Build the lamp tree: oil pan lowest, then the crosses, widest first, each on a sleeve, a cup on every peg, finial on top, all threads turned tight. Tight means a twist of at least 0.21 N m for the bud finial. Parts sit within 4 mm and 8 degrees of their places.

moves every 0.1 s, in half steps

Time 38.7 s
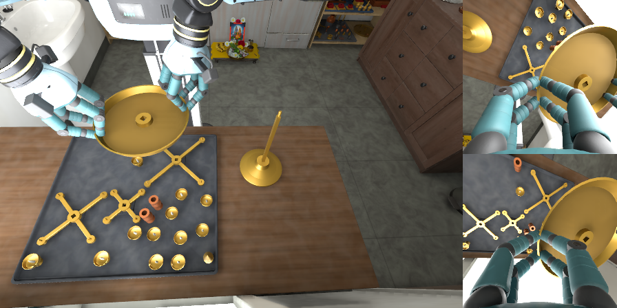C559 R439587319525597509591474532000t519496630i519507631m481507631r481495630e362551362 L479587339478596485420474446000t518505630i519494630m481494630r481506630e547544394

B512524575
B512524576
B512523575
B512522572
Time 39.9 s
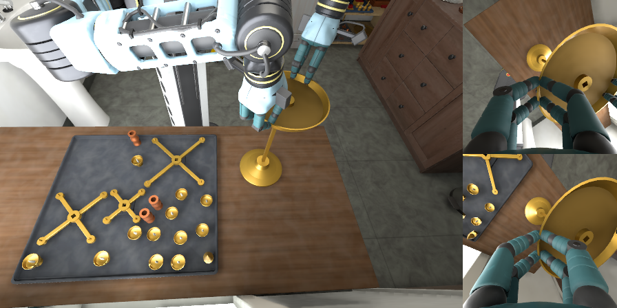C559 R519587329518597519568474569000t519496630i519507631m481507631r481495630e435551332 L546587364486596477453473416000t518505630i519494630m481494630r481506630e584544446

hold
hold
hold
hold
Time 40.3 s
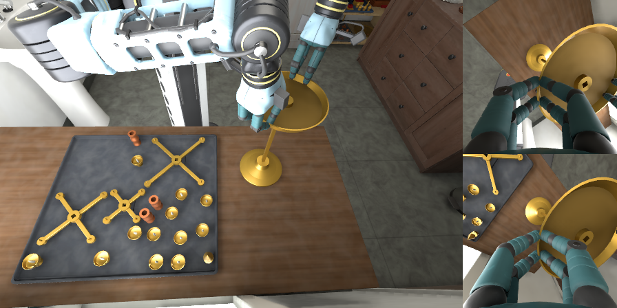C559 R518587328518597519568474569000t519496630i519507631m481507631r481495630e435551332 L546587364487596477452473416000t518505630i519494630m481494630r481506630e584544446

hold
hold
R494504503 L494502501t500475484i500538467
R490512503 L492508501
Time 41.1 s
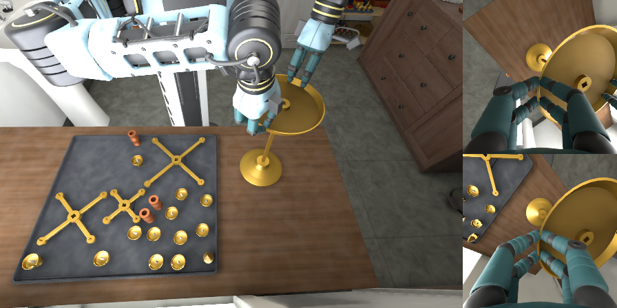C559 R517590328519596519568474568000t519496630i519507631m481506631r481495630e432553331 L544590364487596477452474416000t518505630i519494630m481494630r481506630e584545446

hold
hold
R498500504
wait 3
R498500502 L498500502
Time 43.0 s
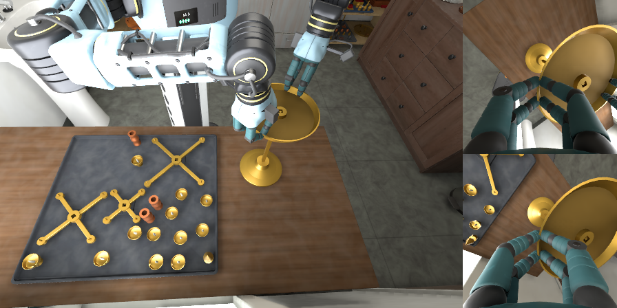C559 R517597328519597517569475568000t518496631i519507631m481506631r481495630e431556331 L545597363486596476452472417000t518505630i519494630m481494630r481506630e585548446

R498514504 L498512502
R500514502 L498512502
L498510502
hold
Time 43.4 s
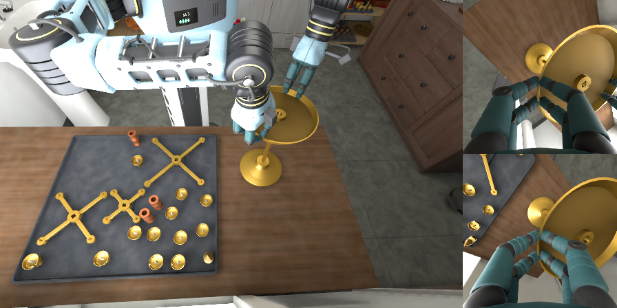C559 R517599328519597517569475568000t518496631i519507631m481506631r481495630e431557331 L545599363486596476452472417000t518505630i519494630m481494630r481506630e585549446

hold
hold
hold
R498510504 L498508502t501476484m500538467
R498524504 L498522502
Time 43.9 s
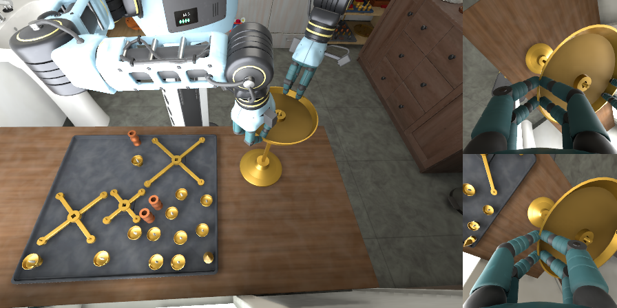C559 R517600328519597517569475568000t518496631i519507631m481506631r481495630e431557330 L544600363486596476452472417000t519505630i519494630m481494630r481506630e585549446

R498550502 L498548502
R498572502e500528498 L498570500
R498596502e500534498 L498594500
R498610502 L498610500
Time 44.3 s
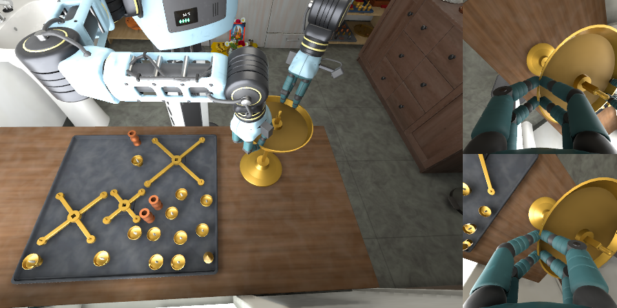C559 R517608328518597517569475568000t518496631i519507631m481506631r481495630e430561330 L545608363486596476452472417000t519505630i519494630m481494630r481506630e586553446

R498620502 L498620502e500540486
R498626502 L498624502
R498626502 L498626502
R496626502 L498626500
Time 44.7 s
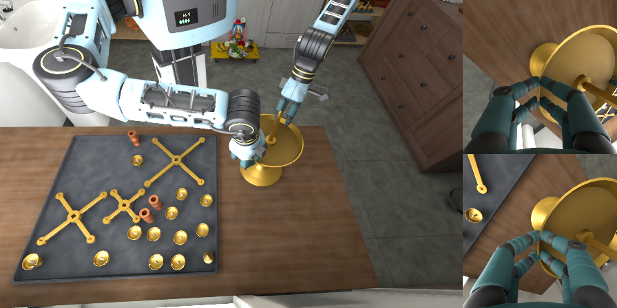C559 R517630328518597517569475568000t518496630i519507631m481506631r481495630e431569331 L545629363486596476452472417000t519505630i519494630m481494630r481506630e586560444

R496620502498500500500e513552510 L498620502
R496612502e517544510 L498612502
R498596502 L498594502
R496578502 L498576500
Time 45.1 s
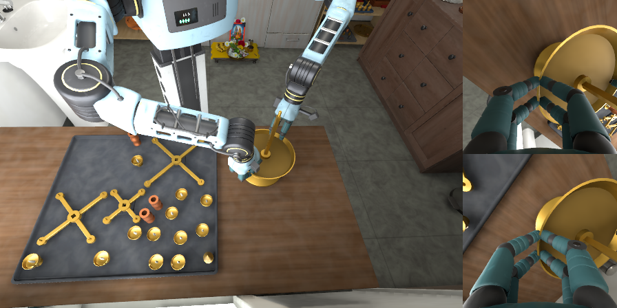C559 R517648328518597517569475568000t518496630i519507631m481506631r481495630e433577332 L545648363485596476452472417000t519505630i519494630m481494630r481506630e585568441

R498552502 L498552502
R498532502 L496532502
R498516502
hold
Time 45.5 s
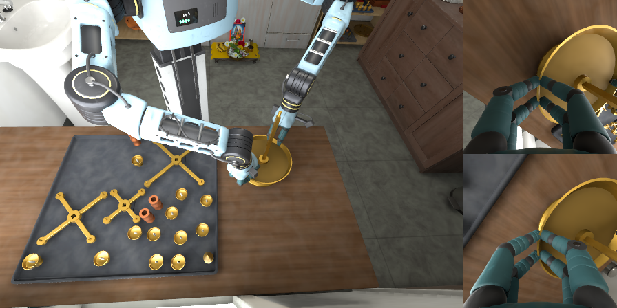C559 R517655328518597517569475568000t518496630i519507631m481506631r481495630e434580333 L545655363486596476451472417000t519505630i519494630m481494630r481506630e584571440

L498500500
hold
hold
hold
L498498502
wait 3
Rt500517491i501473483m501474483r501525483 Lt500484492i500526483m500526483r500476485
Rt500503499i500495498m500495498r500505498 Lt500497499i500505498m500505498r500496498
Rt500498500i500502500m500502500r500498500 L498496500t500502500i500498500m500498500r500502500
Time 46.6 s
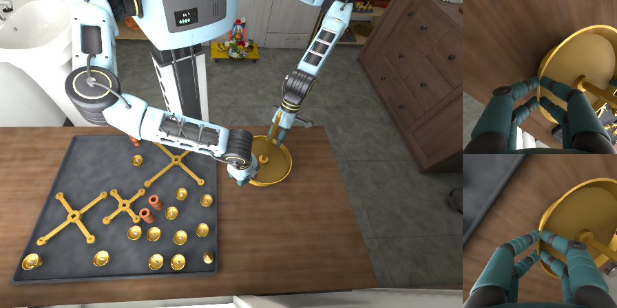C559 R517656328518597517569475568000t519495631i519508631m481507631r481494631e434580333 L545656363486596475452471417000t519506630i519493630m481493630r481506630e584571440

Rt500497500i500504500m500504500r500497500 Lt500504500i500497500m500497500r500504500
Rt500492500i500507500m500507500r500493500 Lt500508500i500493500m500493500r500508500
Rt500478499i500521499m500521499r500479499 Lt500516501i500483500m500484500r500517501
Ri500517500m500517500r500481500 Li500485500m500484500r500514501
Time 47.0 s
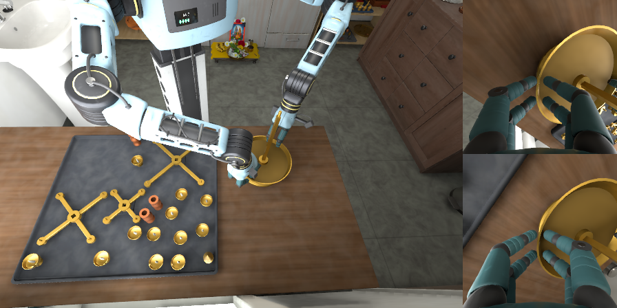C559 R517656328518597517569475568017t519484631i519517631m481516631r481485631e434580333 L544656363486596475452471417015t519516631i519485631m481485631r481515630e584571439

Rt500488500i500511500r500487500 Li500491500m500491500
hold
hold
R498498502
R498492502 L498492502
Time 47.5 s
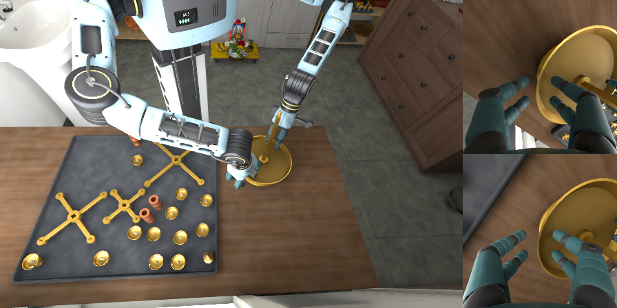C559 R516656328518597517569475568039t519472631i519527631m481528631r481472631e434580333 L544656363486596475452472417032t519524631i519476631m481476631r481524631e584571439

R498484502 L498484502
R498470502 L498470502
R494462499 L503462504
R481460494 L517456510
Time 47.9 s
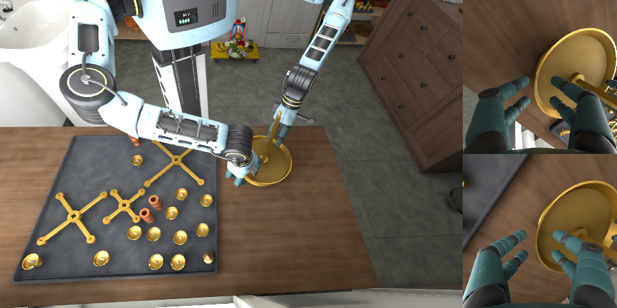C559 R516651328518597517569475568039t519472631i519527631m481528631r481472631e433579332 L545651363486596475452471417032t519524631i519476631m481476631r481524631e584570440

R464464484498506500500 L540456521502496498500
R441468473494518499500 L571454533504486497500
R418472464488534499500 L597454544511476495500
R403478456482550498500 L624452555515464494500
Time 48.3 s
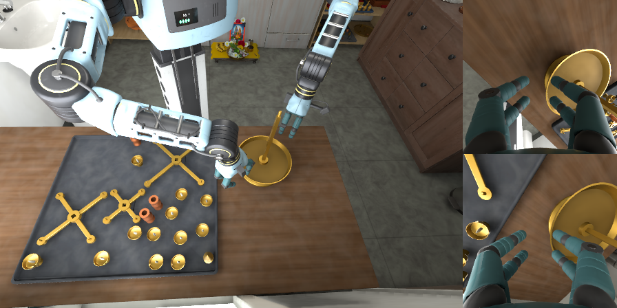C559 R507646323521597510576478561039t519472631i519527631m481528631r481472631e424576331 L557644368489597477458475413032t519524631i519476631m481476631r481524631e587566448

R395480453478560499500e393470501 L641452564521454492500e512470566
R389482450476566501500e398468508 L651450569523450493500
R387484450473570503500 L655448571525448493500
R385486450473572507500 L655444571527446495500
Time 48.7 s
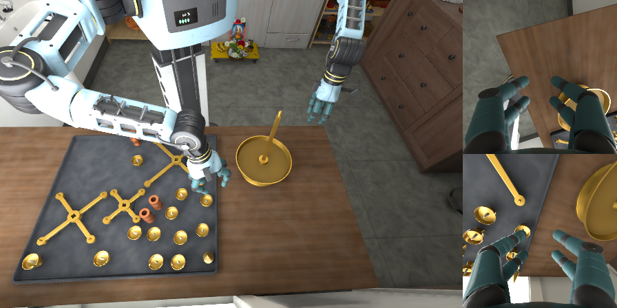C559 R489644314520597489594484532039t519472631i519528631m481528631r481472631e406571332 L581636379498599487483487402032t519524631i519476631m481476631r481524631e588562459

R383490452475574509500 L649444568525450497500
R379496453474576513500 L637450563522456499500
R376504459474578515500 L618460555518466500500
R374510462476578519500 L591478543512478499500
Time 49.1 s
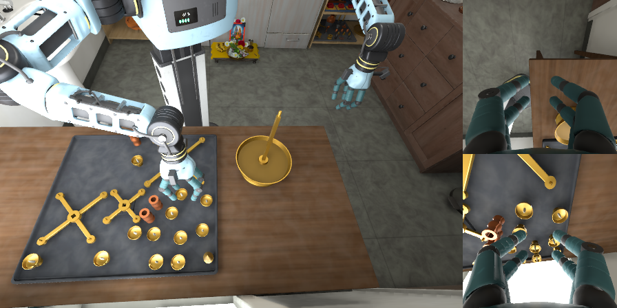C559 R470643307505595470599492492039t519472631i519528631m481528631r481472631e395570335 L602629389499600498505498400032t519524631i519476631m481476631r481524631e588560464

R375516467477574519500 L565490532
R381522471482566518500 L538496519
R392526477486552516500
R414530481493534511500
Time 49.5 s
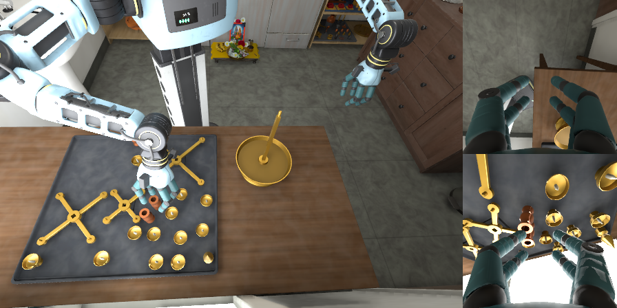C559 R451647302485591462591498459039t519472631i519528631m481528631r481472631e389571338 L609628392500600500509500400032t519524631i519476631m481476631r481524631e588560465

R437528488495518507500
R465518494498508504500
hold
hold
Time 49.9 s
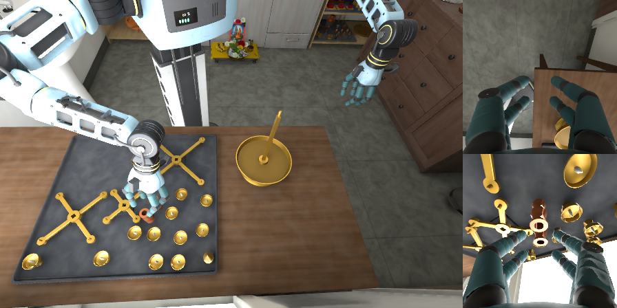C559 R445650300481591462589500454039t519472631i519528631m481528631r481472631e387571339 L609628392500600500509500400032t519524631i519476631m481476631r481524631e588560465

hold
L498500502
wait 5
R500516500e511498493
R500530500
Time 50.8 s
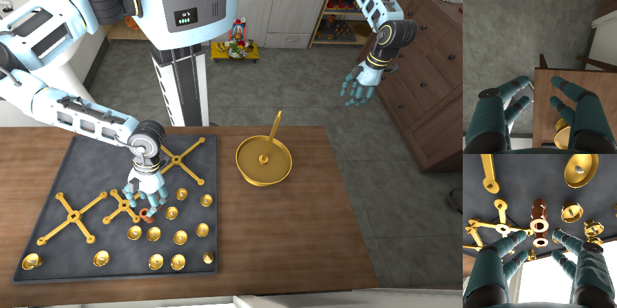C559 R445650300481591462589500454039t519472631i519528631m481528631r481472631e387571339 L609628392500600500509500400032t519524631i519476631m481476631r481524631e588560465

R500536500
R500534500
R500526502
R498520502
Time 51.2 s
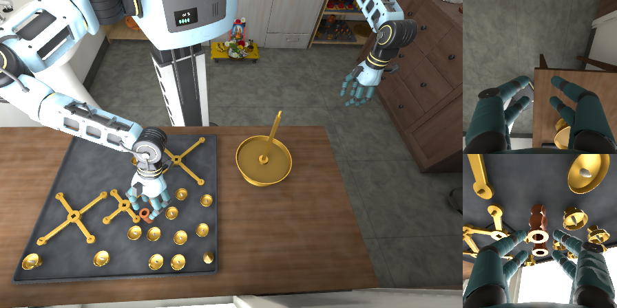C559 R445656300481591462589500454039t519472631i519528631m481528631r481472631e389573338 L609628392500600500509500400032t519524631i519476631m481476631r481524631e588560465

R498512502
hold
hold
hold
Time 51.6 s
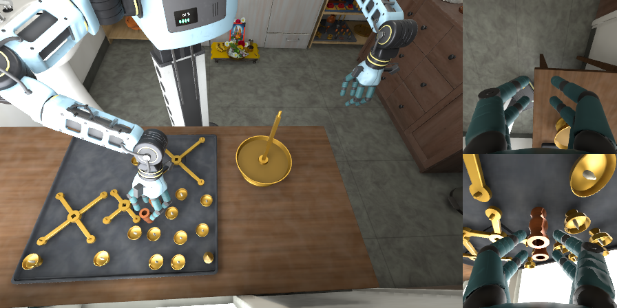C559 R445657300481591462589500454039t519472631i519528631m481528631r481472631e389573338 L609628392500600500509500400032t519524631i519476631m481476631r481524631e588560465

hold
Rm500491501r500509501
Rm500490501r500510501
Rm500489500r500511500
Rm500488499r500512499
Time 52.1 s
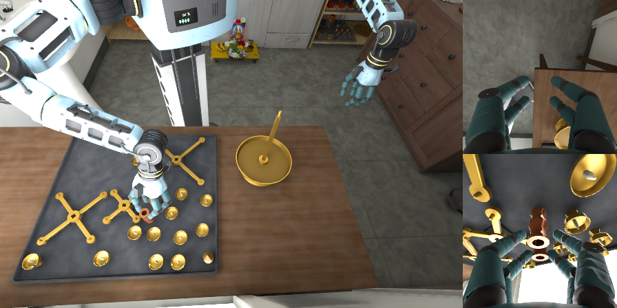C559 R445657300481591462589500454039t519472631i519528631m481520632r481480632e389573338 L609628392500600500509500400032t519524631i519476631m481476631r481524631e588560465

Rm500487498r500513498
Rm500487497r500513497
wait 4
R500496502
R500488502
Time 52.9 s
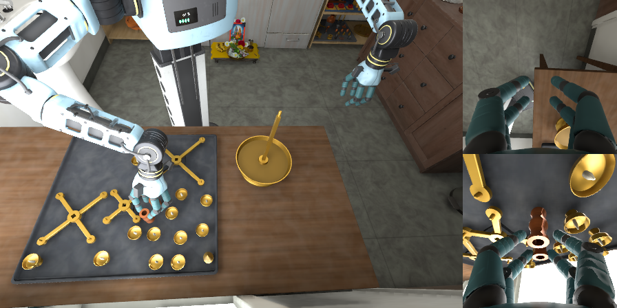C559 R445657300481590462589500454039t519472631i519528631m481519633r481482633e389573338 L609628392500600500509500400032t519524631i519476631m481476631r481524631e588560465

R498474500
R498458500 L498498502
R502440502500498500500
R507422505
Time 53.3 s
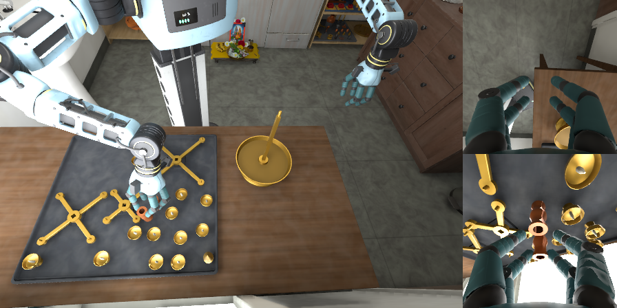C559 R446650300481591462589500455039t519472631i519528631m481519633r481482633e388571339 L609628392500600500509500400032t519524631i519476631m481476631r481524631e588560465

R519398508500492500500 L498500502
R537380515500484500500
R564374524500472500500
R587378533500462502500e535466478
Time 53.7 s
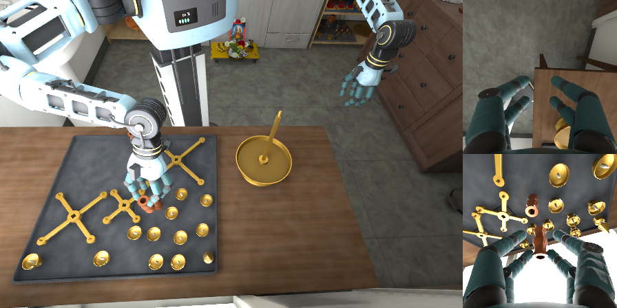C559 R452632302485591460593499464039t519472631i519528631m481519633r481482633e386567339 L608628392500600500509500400032t519524631i519476631m481476631r481524631e588560465

R610390544500456502500e558466467
R625402551500452502500
R630410560500450500500
R629414566500450500500
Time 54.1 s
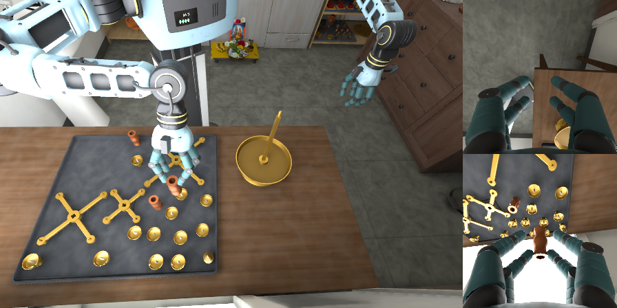C559 R472616310495591458599500489039t519472631i519528631m481519633r481482633e396562334 L609628392500600500509500400032t519524631i519476631m481476631r481524631e588560465

R626412574500452500500
R621412579500452500500e597462480
R619412583500452498500e598456488
R617412585500450498500 L498498502
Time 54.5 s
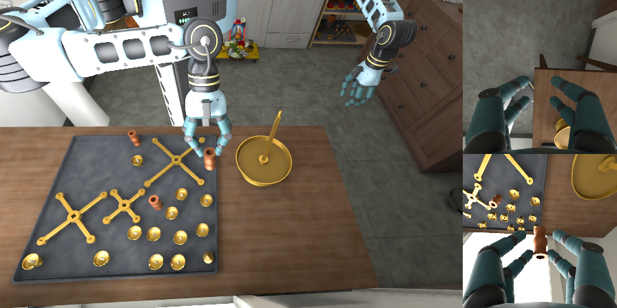C559 R492603322506590458599500516039t519472631i519528631m481519633r481482633e412557330 L609628392500600500509500400032t519524631i519476631m481476631r481524631e588560465

R619414585500450498500
R619416585500450500500
R619420585500452500500
R617424585500456498500
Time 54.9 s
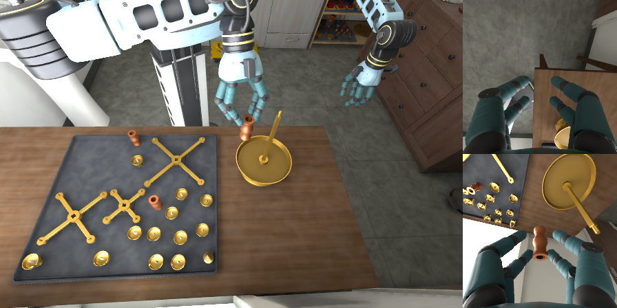C559 R512589336517591461591501541039t519472631i519528631m481519633r481482633e429550331 L609628392500600500509500400032t519524631i519476631m481476631r481524631e588560465

R609434580500464498500e601464530
R596444570500474498500e592466535
R576462556
R555478541
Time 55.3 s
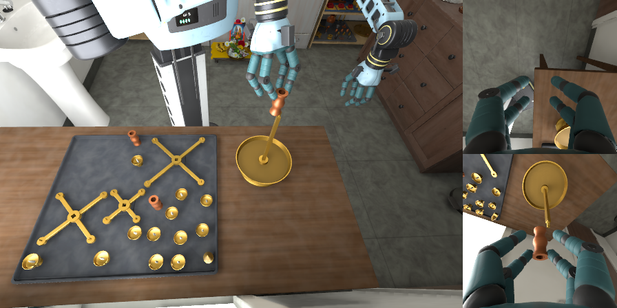C559 R527581347522591464584501554039t519472631i519528631m481519633r481482633e444545336 L609628392500600500509500400032t519524631i519476631m481476631r481524631e588560465

R531490524
hold
hold
R498498502500498498500
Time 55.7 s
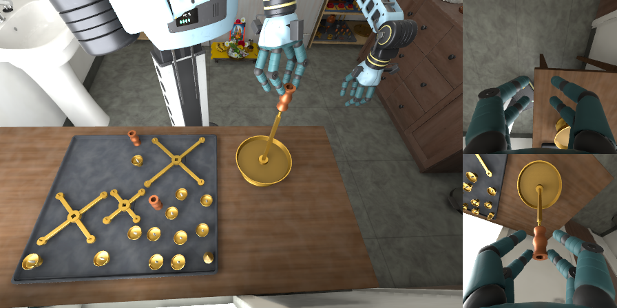C559 R531581349522591464584500554039t519472631i519528631m481519633r481482633e449544338 L609628392500600500509500400032t519524631i519476631m481476631r481524631e588560465

hold
hold
R496504500498500498500
R494508499
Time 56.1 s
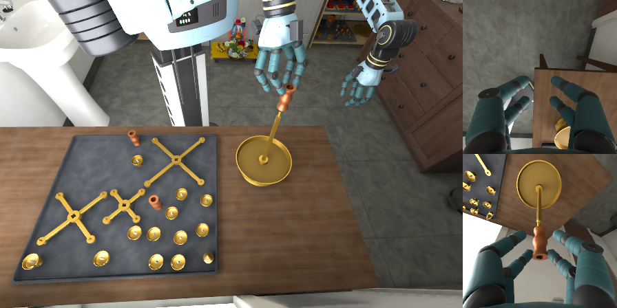C559 R531581349523590464584500555039t519472631i519528631m481519633r481482633e448544338 L609628392500600500509500400032t519524631i519476631m481476631r481524631e588560465

R492512499498500496500
R494514499
R496516500
R496518500
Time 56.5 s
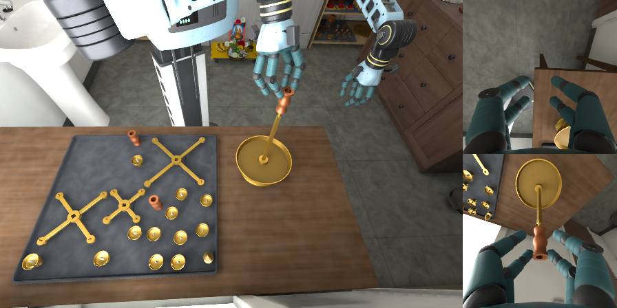C559 R530583348525590464584499555039t519472631i519528631m481519633r481482633e447545337 L609628392500600500509500400032t519524631i519476631m481476631r481524631e588560465

R496522500
R496524502
R496526502
R496530502
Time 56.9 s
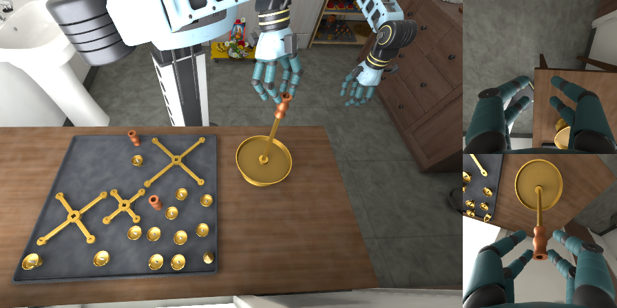C559 R530587348525590464584499555039t519472631i519528631m481519633r481482633e447547337 L609628392500600500509500400032t519524631i519476631m481476631r481524631e588560465

R496540502
R496552502
R496576502
R498598502e505540495
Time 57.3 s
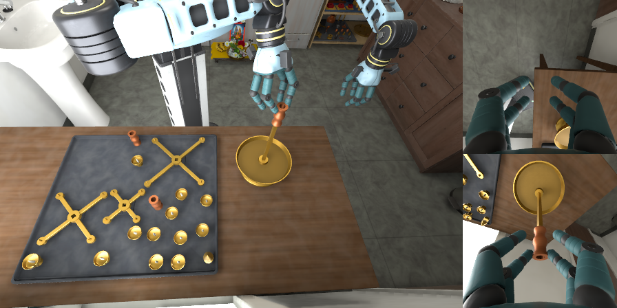C559 R530597348524590464584499554039t519472631i519528631m481519633r481482633e447551336 L609628392500600500509500400032t519524631i519476631m481476631r481524631e588560465

R498618502e505550495
R496630502500500500500e506554497
R496636502e508560499
R496636502e508562501 Le500502496
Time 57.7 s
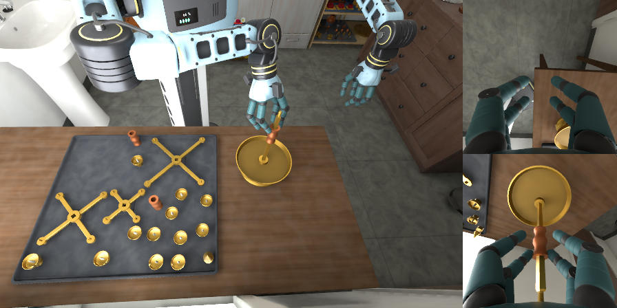C559 R530618348524590464584499554039t519472631i519528631m481519633r481482633e448559335 L609628392500600500509500400032t519524631i519476631m481476631r481524631e588560465

R496628502e511560505
R496618502
R496602502
R496582502
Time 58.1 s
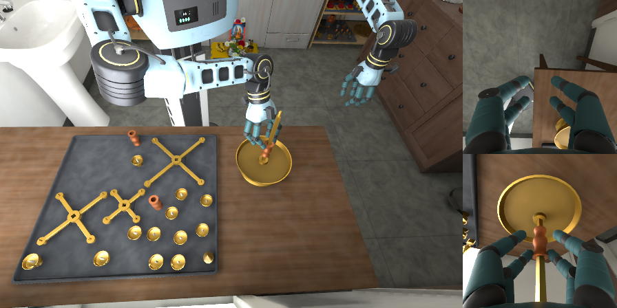C559 R530637348524590464584500554039t519472631i519528631m481519633r481482633e450568336 L609628392500600500509500400032t519524631i519476631m481476631r481524631e588560465

R496558502
R496536502
hold
hold
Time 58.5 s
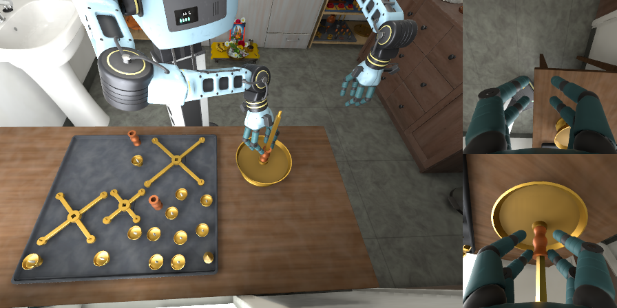C559 R530643348524590464584499554039t519472631i519528631m481519633r481482633e450572337 L609628392500600500509500400032t519524631i519476631m481476631r481524631e588560465

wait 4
R496500500
hold
hold
Rm500494498r500506498
R496498502m500499500r500499500
Rt500498500i500502500m500502500r500498500
Rt500495500i500505500m500504500r500496500
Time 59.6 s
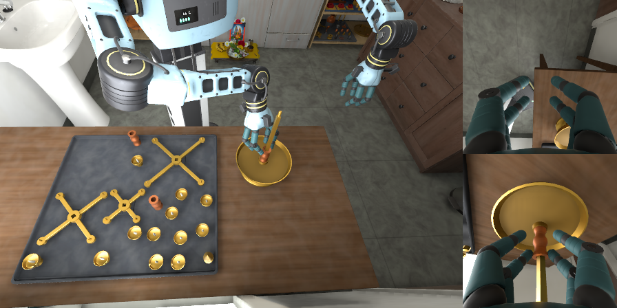C559 R530643348524590464584499554040t519472631i519528631m481521633r481480633e450573337 L609628392500600500509500400032t519524631i519476631m481476631r481524631e588560465

Rt500496500i500504500m500510499r500490499
Rt500501500i500499500m500510498r500489498
Ri500498500m500506498r500493498
Rr500498499
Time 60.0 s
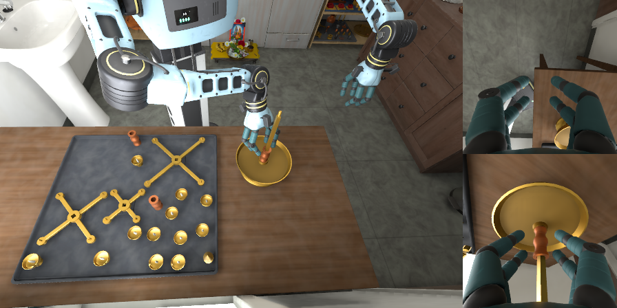C559 R530643348524590464584499554043t519470631i519530631m481530632r481470632e450573337 L609628392500600500509500400032t519524631i519476631m481476631r481524631e588560465

hold
R496494502m500499500
R493488505
R491478509
R482474514
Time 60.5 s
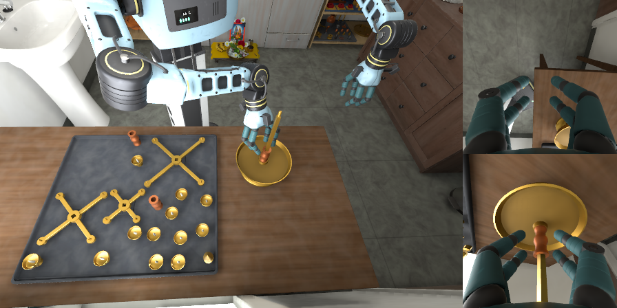C559 R529642349524590464584499554042t519471631i519529631m481529631r481471631e449572336 L609628392500600500509500400032t519524631i519476631m481476631r481524631e588560465

R471472521
R447482524505496505500
R421498521513490510500
R394516511522484517500e419490472
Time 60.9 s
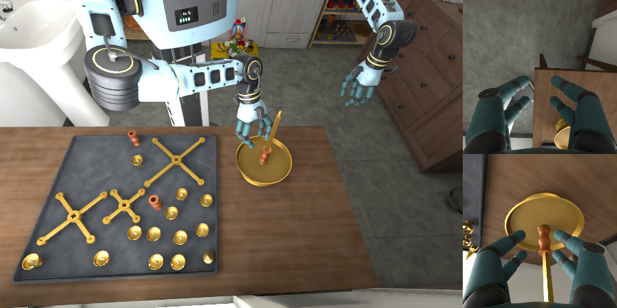C559 R523639352524591466583499556042t519471631i519529631m481529631r481471631e444570334 L609628392500600500509500400032t519524631i519476631m481476631r481524631e588560465

R373532503529478524500
R362548495535474528500
R362560489536472533500
R373566485534474532500
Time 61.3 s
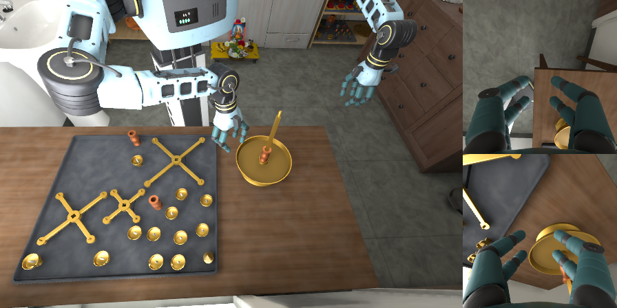C559 R502645352514598485575500567042t519471631i519529631m481529631r481471631e428570330 L609628392500600500509500400032t519524631i519476631m481476631r481524631e588560465

R390568481529476530500
R410564481521482523500
R431554484514488514500
R453538490
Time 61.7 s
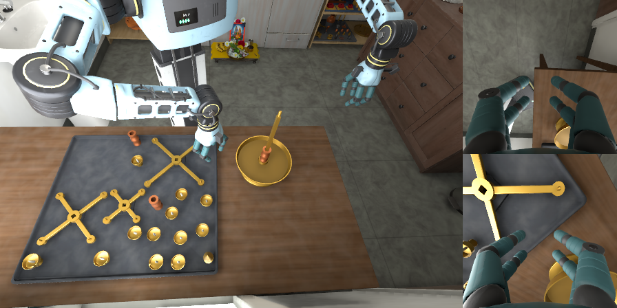C559 R487656349502600499567500575042t519471631i519529631m481529631r481471631e417573330 L609628392500600500509500400032t519524631i519476631m481476631r481524631e588560465

R472522495503498504500
hold
hold
hold
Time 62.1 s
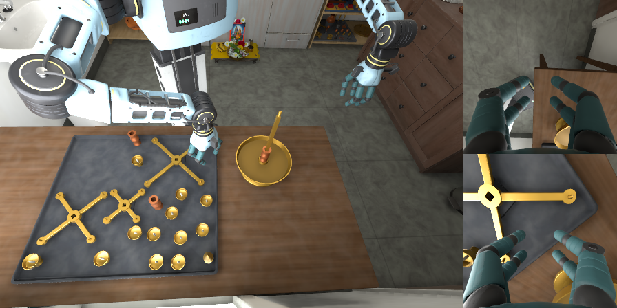C559 R483659349500600500566500575042t519471631i519529631m481529631r481471631e415574331 L609628392500600500509500400032t519524631i519476631m481476631r481524631e588560465

hold
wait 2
R498492502e502488500 L498490502e499486494
R498478500e502474500 L498478502e499474494
R498460500e502458500 L498460500e501456494
